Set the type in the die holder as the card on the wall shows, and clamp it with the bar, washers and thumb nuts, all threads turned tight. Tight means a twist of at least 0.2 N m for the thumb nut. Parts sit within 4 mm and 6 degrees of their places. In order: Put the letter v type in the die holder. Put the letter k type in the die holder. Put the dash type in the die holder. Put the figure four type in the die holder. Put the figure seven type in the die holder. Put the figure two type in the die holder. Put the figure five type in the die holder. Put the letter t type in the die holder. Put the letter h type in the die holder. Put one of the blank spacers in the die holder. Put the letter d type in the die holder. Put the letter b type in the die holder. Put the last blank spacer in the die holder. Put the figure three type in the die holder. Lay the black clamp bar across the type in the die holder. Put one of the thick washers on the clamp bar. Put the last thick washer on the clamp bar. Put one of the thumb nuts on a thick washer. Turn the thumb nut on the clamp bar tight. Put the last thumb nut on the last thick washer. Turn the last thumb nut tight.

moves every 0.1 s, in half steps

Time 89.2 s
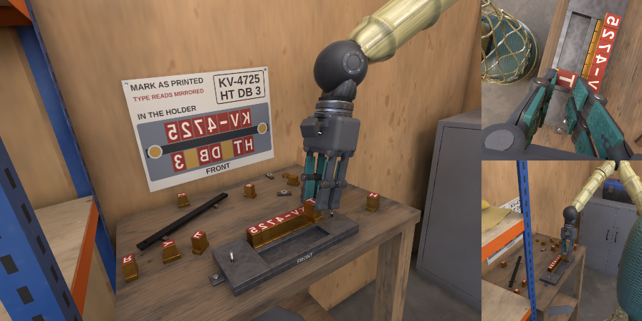C518 R532555350480596483456507589023e648441374

hold
R500516500502500502500
R500534500
R498538498502500500500
R496530499
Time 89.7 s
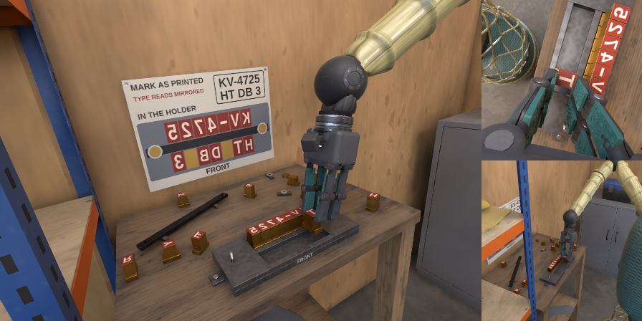C518 R532562350480597484455506589023e645442375

R496520498
R498514498
R500512498e497510506
R498510498
R498510498
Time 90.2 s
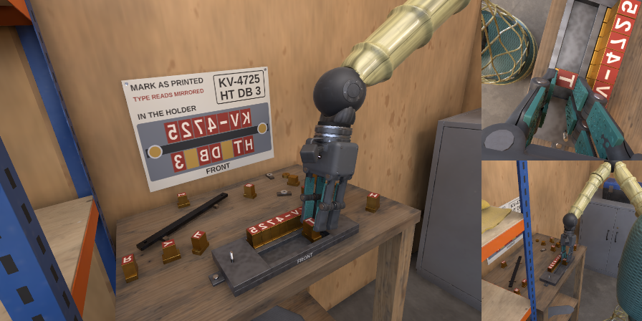C518 R531566350480597484455505589023e642444377

R498508498
hold
R500502500
hold
hold
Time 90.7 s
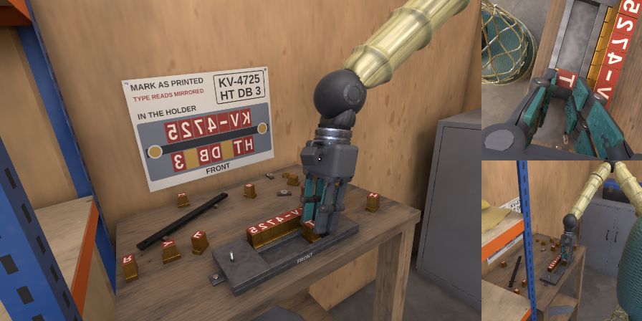C518 R531567350479596484455505589023e642444377

R500502500500500500510
hold
hold
hold
R500492498
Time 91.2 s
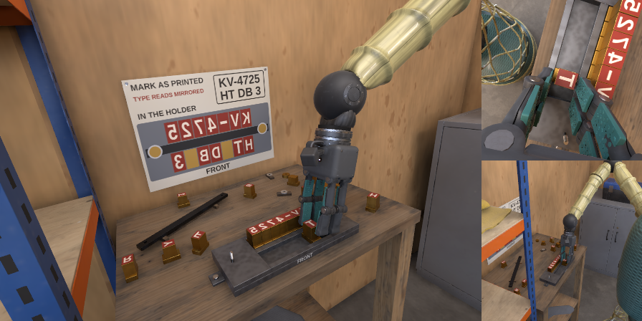C518 R531567350479596484455505589034e642444377

R500480500
R500466500
R500456498
R507456505500508498500
R520466517502522496500e527474477
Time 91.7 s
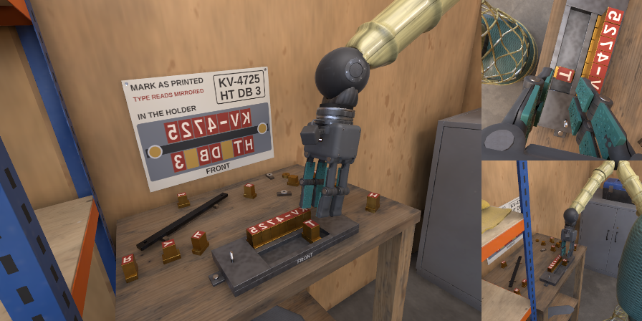C518 R532557351479597485460505591034e646440374

R542480532505544491500e533460466
R566490549506568487500e533442450
R579496559504584482500e527436445
R583502563503588480500e515442449
R583510563501588480500e505452458
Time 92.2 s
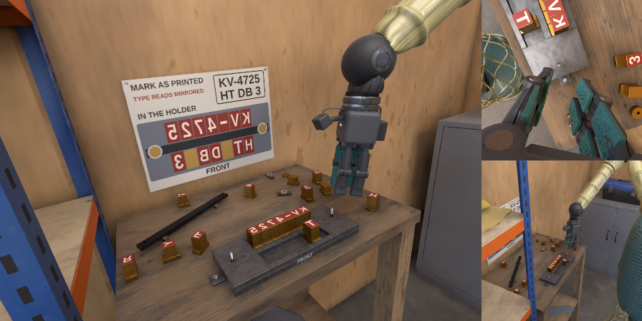C518 R552556365488599500528503596034e654427362

R584516565497588479500e500464468
R573522556496576483500e494476481
R553528541496556487500e487490494
R531524524497534492500e484496500
Re488498500
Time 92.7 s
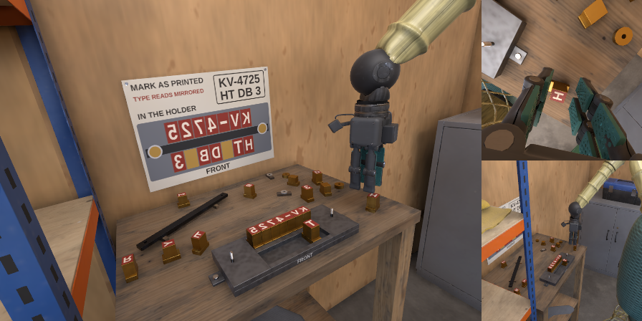C518 R567562376499600500573501568034e654422358

hold
R500498498502500498500
hold
hold
R498514500
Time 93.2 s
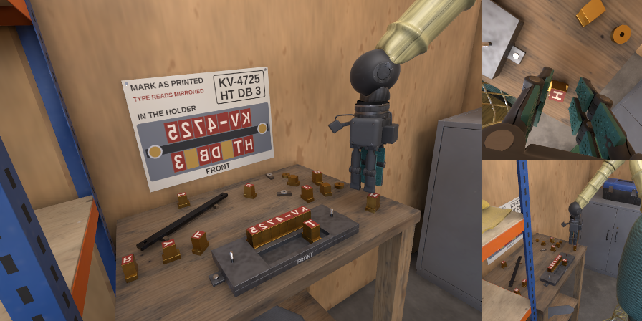C518 R567562376500600501573500568034e653421357

R498526498
R498530498e488514517
R498526498e492514515
R500516500e493508509
R500508500e493502505
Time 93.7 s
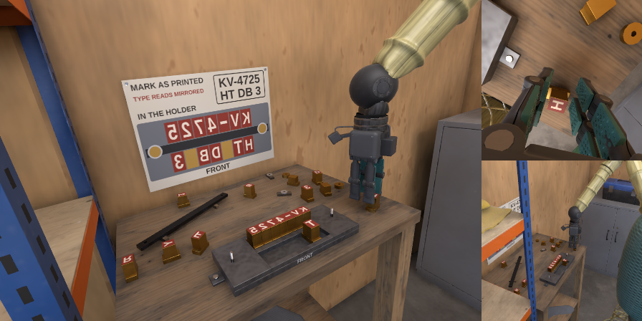C518 R567568376500600501573500568034e650424361

R500504500e498502504
Re500502502
hold
hold
R498500498500500500466
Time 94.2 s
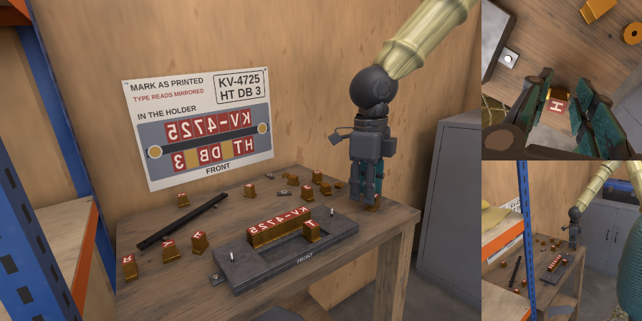C518 R567569376500600501573500568034e649424361

hold
hold
hold
R500496500
R500484500
R500468500
